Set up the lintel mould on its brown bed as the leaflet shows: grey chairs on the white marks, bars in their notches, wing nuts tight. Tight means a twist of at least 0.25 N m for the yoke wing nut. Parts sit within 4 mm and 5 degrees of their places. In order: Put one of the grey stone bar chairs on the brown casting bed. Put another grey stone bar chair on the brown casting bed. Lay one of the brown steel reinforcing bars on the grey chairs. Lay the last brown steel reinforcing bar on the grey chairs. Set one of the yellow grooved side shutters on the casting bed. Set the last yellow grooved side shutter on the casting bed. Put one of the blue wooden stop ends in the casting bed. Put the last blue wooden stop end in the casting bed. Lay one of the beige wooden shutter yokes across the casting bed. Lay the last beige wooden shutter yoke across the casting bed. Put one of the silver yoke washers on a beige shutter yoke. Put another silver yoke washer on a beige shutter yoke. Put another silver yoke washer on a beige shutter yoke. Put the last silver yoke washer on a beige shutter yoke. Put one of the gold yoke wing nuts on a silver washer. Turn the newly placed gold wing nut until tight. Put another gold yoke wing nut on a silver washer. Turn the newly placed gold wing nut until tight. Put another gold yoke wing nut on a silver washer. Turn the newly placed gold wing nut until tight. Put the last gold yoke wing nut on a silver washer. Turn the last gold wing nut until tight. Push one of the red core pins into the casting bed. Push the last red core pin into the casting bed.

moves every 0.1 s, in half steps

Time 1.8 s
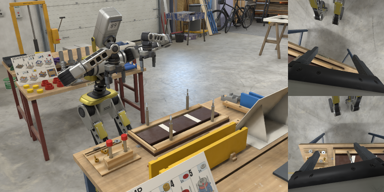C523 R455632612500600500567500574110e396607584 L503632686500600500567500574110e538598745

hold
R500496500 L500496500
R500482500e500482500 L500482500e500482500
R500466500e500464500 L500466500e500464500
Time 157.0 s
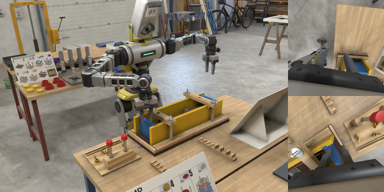C523 R495661547500600499408500462034e428605570 L608645686500600500545500411050e594597757

R402548483502406502500e422502529
R402548483502406500500e424496533
R402548483500406500500
R402550483500406502500
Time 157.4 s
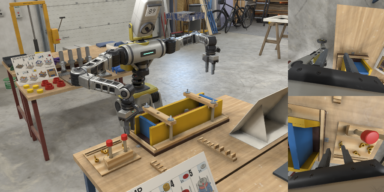C523 R473671544500600500454500411034e412605577 L608645686500600500545500411050e594596757

R402548481500406502500
R400548481500408500500
R404546483500410500500
R410544485500414502500
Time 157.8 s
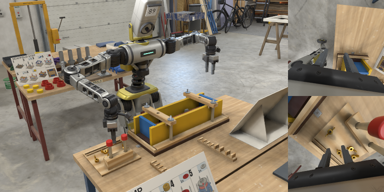C523 R452682540500600500519500402034e402605585 L608644686500600500545499411050e594596757

R426536487500428502500
R446526491500448500500
R468516494500468500500
hold
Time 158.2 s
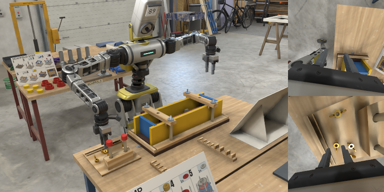C523 R442687539500600500550500413034e398604588 L608644686500600500545499411050e594596757

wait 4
R500500500
hold
hold
R500512500
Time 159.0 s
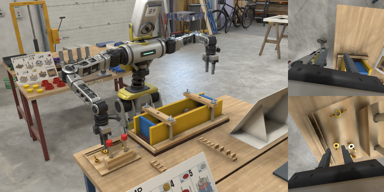C523 R442687539500600500551500414034e398604588 L608645686500600500545500411050e594596757

R500526498502502500500
R502536498
R500540500
R500534502
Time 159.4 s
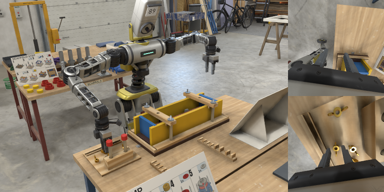C523 R443694538500600501550501413034e400606587 L608645686500600500545500411050e594596757

R500522500
R500512500
R500504500
hold
